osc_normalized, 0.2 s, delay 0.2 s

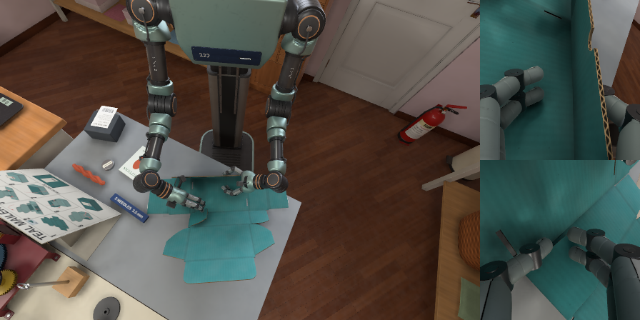R 546 -81 33, 17 71 -68, 11 67 73, 16, tips 0 -17 146, 12 16 146, -12 17 147. L 429 21 32, -17 -81 -56, -92 -8 39, 39, tips 0 31 146, 12 -25 146, -12 -24 145. Base. Camera 755 36 914, -44 4 -90, -4 100 7

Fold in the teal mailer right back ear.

[-0.103, -0.193, 0.020, 0.020, 0.314, -0.243, 1.00, 0.000, 0.050, -0.023, 0.000, -0.041, -0.014, 0.000, -0.039, -0.014, -0.002, -0.001, 0.001, 0.000, 0.000, 0.000, 0.38, 0.000, 0.000, 0.000, 0.000, 0.000, 0.000, 0.000, 0.000, 0.000, 0.000, 0.000, 0.000]
